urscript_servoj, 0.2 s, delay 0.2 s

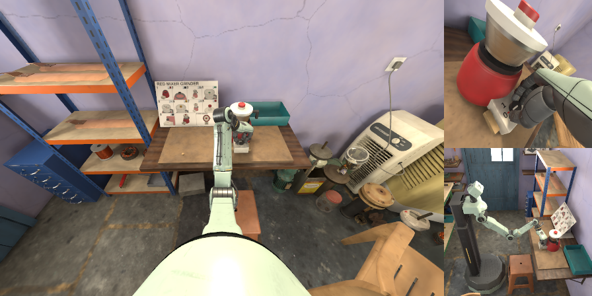R joints 1 39 93 -35 -106 42, 730 -112 85, 3 -4 -100, 50 -87 5, 23, tips 20 33 149, 31 75 150, 8 77 150, -13 51 67. Torso joints 464. Base. Head 0 46. Camera 111 0 665, 69 0 -72, 0 -100 0
servoj([0.0087, 0.6850, 1.6219, -0.6121, -1.8487, 0.7301])
rq_move(204)
set_thumb([0.020, 0.033, 0.149])
set_index([0.031, 0.075, 0.150])
set_middle([0.008, 0.077, 0.150])
set_ring([-0.013, 0.051, 0.067])
set_torso([0.464])
set_base([0.000, 0.000, 0.0000])
set_head([-0.0014, 0.8026])

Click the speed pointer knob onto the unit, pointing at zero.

servoj([0.0087, 0.6791, 1.6178, -0.6105, -1.8407, 0.7361])
rq_move(238)
set_thumb([0.021, 0.059, 0.141])
set_index([0.029, 0.063, 0.146])
set_middle([0.008, 0.064, 0.145])
set_ring([-0.014, 0.052, 0.068])
set_base([0.000, 0.000, -0.0003])
set_head([-0.0039, 0.8026])
